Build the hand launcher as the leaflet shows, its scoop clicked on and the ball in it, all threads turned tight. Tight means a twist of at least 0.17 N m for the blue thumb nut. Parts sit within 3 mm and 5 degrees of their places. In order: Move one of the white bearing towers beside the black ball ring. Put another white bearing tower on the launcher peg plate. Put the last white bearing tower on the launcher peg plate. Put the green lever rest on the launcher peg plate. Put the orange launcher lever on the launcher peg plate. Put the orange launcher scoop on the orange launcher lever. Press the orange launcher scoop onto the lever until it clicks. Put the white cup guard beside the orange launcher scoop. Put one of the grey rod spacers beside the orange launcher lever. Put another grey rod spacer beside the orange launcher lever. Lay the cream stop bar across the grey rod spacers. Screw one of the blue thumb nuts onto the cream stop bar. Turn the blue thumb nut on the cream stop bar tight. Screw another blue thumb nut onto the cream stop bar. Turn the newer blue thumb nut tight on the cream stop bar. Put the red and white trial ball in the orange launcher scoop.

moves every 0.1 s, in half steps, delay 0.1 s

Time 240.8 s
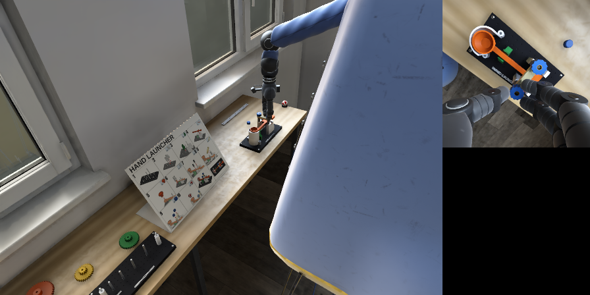C538 R544699568500600500500500600017t500478677i515517678m485517678e634562533

R502496498500420500500i500504501
R504496498500408500500t500500499i500503500
R502496498500406502500e496494502
R502498498500404502500
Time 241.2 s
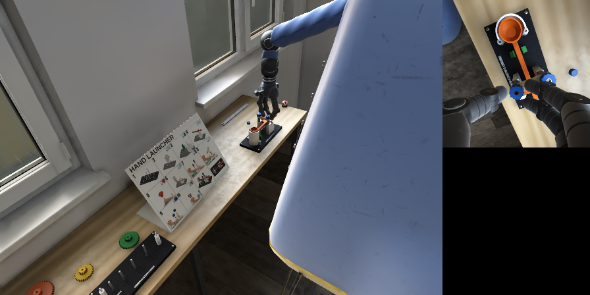C538 R544699568500600499443501582024t500475677i515522678m485522678e634562533

R502496498502406500500
R500496498502406500500e490494504
R500496498500406500500
R500496498500404500500
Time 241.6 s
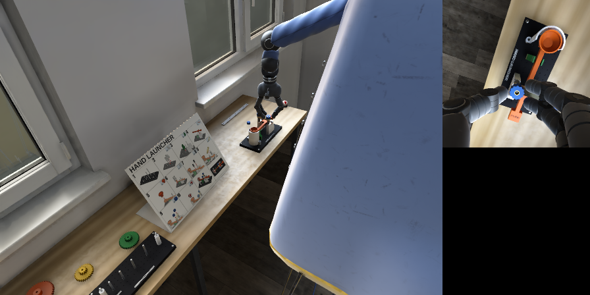C538 R544699569500600500403500523024t500476676i515523678m485523678e634560533

R502498498500404500500
R500496498500406500500
R498496498500406502500e490494504
R498496498502406502500
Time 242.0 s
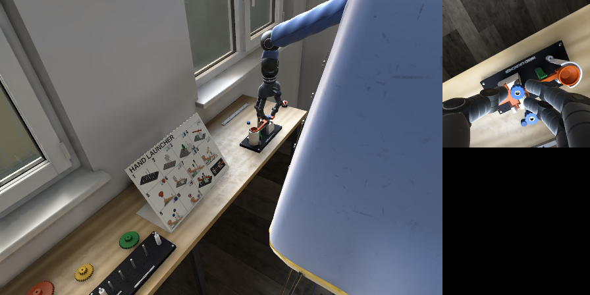C538 R544699569500600499412500452024t500476676i515523678m485523678e633559534

R500496498502406500500
R500496498500406500500
R500496498500404500500
R500498498502404500500e488496504
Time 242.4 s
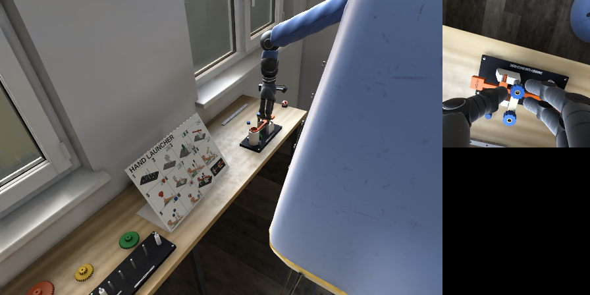C538 R544699569500600499467499406024t500476676i515523678m485523678e632557534

R500498496502406500500
R498496496500406502500
R498496496500406502500e490494504
R498496498502404500500t500501500i500499500m500498500
